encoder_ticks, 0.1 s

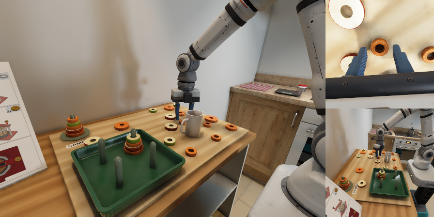R joints -2 18 115 0 47 36, 514 18 45, -1 0 -100, -56 -83 1, 45. Torso joints 457. Base. Camera 120 501 306, 69 -63 -34, -66 -75 4
2022,2255,3357,2048,2587,2461,45,457,0,0,2048

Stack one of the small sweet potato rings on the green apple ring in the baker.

2022,2272,3367,2048,2559,2462,45,457,0,0,2048
